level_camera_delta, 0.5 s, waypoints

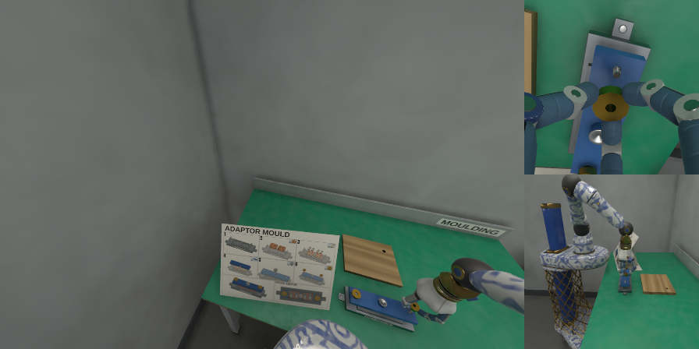R 504 697 173, 0 100 1, -54 1 -84, 23, tips 0 -20 146, 16 9 146, -18 10 147. Base. Camera 812, 0 63 78, 100 0 0

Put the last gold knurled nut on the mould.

R502502497499498501485t500508496i488495494m513492494 B500500500
